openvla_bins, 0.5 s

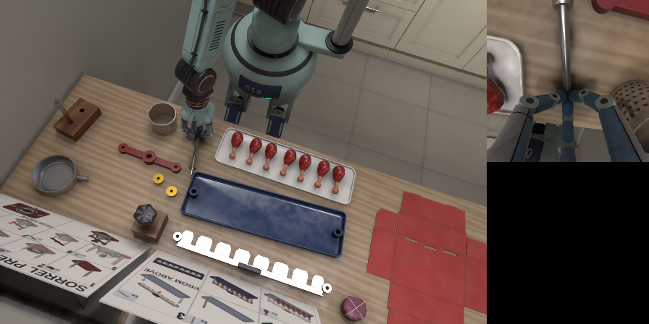R -132 -92 1039, -8 45 89, -78 -58 22, 3, tips 0 -11 145, 10 5 145, -6 3 143. Base. Camera 910, 9 -45 -89

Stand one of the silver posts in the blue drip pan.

130 122 131 129 128 128 5 128 124 130 133 133 132 123 131 131 128 128 128
